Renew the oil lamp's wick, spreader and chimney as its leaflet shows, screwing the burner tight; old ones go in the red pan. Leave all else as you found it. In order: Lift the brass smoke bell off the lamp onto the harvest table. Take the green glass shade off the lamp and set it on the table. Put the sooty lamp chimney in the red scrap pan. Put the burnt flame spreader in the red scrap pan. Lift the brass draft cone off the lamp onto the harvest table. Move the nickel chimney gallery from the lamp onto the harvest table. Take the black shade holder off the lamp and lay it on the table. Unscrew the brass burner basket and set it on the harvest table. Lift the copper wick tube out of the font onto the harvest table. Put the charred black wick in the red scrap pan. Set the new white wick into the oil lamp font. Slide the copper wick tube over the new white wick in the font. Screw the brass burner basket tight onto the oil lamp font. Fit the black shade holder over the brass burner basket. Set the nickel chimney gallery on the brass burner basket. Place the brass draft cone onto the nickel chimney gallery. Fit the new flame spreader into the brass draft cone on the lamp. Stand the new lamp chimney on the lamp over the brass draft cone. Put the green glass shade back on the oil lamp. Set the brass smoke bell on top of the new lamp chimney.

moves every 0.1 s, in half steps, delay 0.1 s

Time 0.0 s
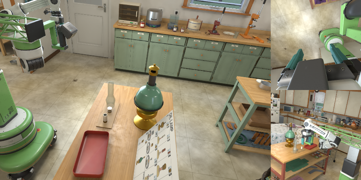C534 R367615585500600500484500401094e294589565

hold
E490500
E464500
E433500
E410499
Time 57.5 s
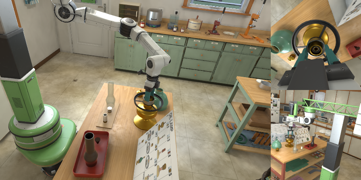C534 R538661467500600500455500411060e497577534

hold
R500500500500500500500
hold
hold
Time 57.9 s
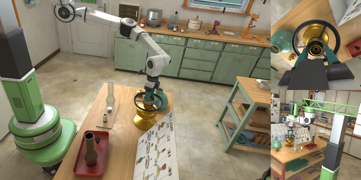C534 R538662467500600500455500411060e497577533

hold
hold
hold
R498500499500500500491
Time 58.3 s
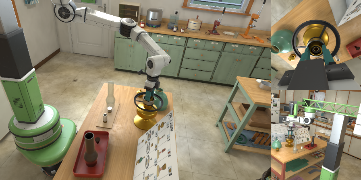C534 R538661467500600500455500411044e497577533

hold
hold
hold
R499486502
R499470502
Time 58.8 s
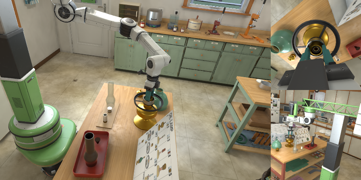C534 R538661467500600500455500411043e497577533

R498448499500500500496
R495436497500500500503e505460512
R495456497e505470504
hold
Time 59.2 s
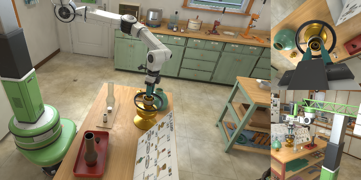C534 R537652466500600500455500411035e497571536

hold
R501510503500500500522
R504518506
R504526506
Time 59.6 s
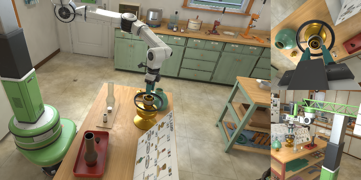C534 R537651467500600500455500411051e497571536

R502526505
R501516503
hold
hold
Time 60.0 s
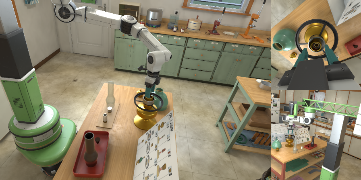C534 R538655468500600500455500411060e497574536

hold
R498504499
R498512499
R497522501
R499526502
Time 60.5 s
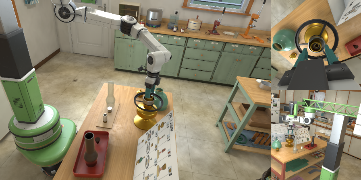C534 R538657467500600500455500411060e497575535

R500522500
R500514500
R500506500
R500502500
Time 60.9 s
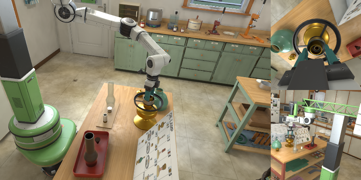C534 R538661468500600500455500411060e496578535

hold
R498500499500500500478
hold
hold
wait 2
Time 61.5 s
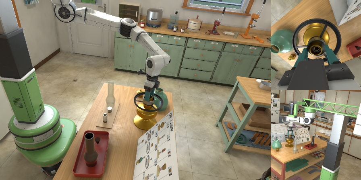C534 R538662467500600500455500411058e496578534

hold
hold
hold
hold
R500500500500500500493
R500500500500500500504
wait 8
R500502500
hold
hold
R499486502
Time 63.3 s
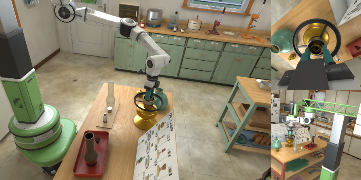C534 R538662467500600500455500411043e496578534

R497468501e505478504
R496438498e505458512
R492420494e506450510
R470424479e505456504
